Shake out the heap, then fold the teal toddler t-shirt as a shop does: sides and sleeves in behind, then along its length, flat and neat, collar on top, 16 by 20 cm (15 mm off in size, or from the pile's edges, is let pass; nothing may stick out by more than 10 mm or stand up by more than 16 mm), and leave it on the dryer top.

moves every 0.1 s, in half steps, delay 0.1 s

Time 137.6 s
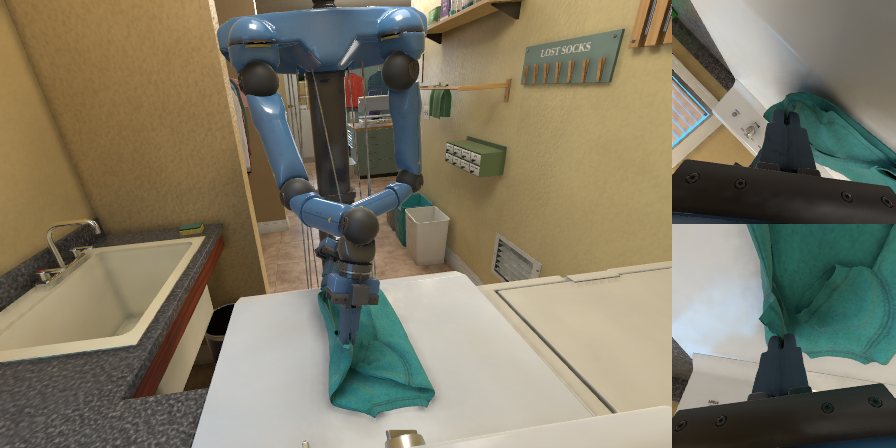C523 R496619368482591462593528523003e467570460 L483627427476547415578561512004e560585524

R512502502498494512500 L507502501510480523500
R512504502498492512500 L507502501510478523500
R513504503498492512500 L506502502510478523500
R512502502496494512500 L504502501510478523500
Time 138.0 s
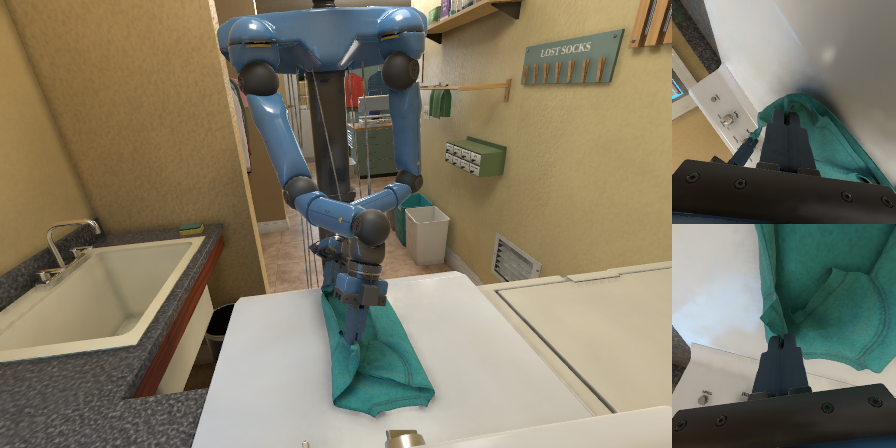C523 R499620369476589460589536527003e470569460 L485627427481551416564572529003e559585524

R512502502497494510500 L504502501511478522500
R513504503498492512500 L506502502511478522500
R513504503498494512500 L506502502510478523500
R513504503500494510500 L506504502508478522500
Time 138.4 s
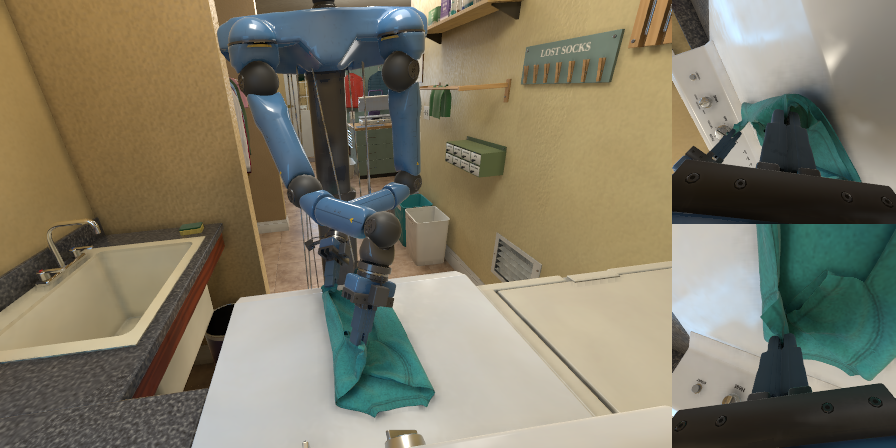C523 R501621369471585457584544531003e473568460 L486628428486554417545578544003e558585523

R513504503500494510500 L507504501509476520500
R513504503500494510500 L507504501509476520500
R515506504500494510500 L506506502508476519500
R515506504500494510500 L506506502508476519500
